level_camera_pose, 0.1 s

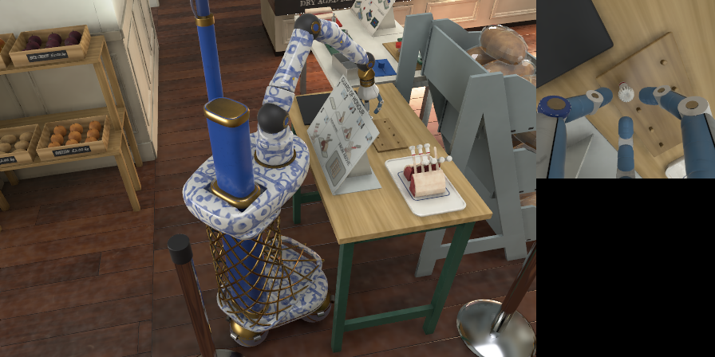R 390 1106 1654, 17 98 3, 64 -9 -77, 34, tips 0 -25 146, 22 13 146, -22 13 146. Base. Camera 1182, -3 66 75, 100 5 0
R597777664517598503564491423034t500500500i500500500m500500500 B500500500

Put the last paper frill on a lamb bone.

R599781664517598503564491424020t500509500i492495500m508495500
